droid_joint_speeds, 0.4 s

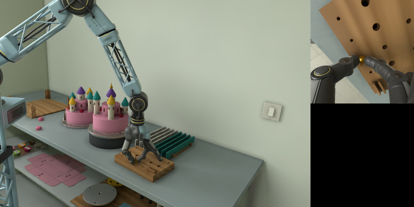R joints 79 46 -4 108 6 26 -18, 149 -626 59, 0 0 -100, 36 -93 0, 8, tips 0 -18 175, 30 110 168, 0 14 177, -30 110 169. Torso joints 655. Base. Camera -906 -706 658, 96 1 -29, 3 -100 6

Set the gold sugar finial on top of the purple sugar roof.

[0.00, -0.03, 0.00, 0.01, 0.00, 0.02, 0.00, 1.00, 0.000, 0.000, 0.000, 0.000, -0.025, 0.015, 0.000, 0.005, 0.003, 0.000, -0.023, 0.015, 0.000, 0.000, 0.000, 0.000]
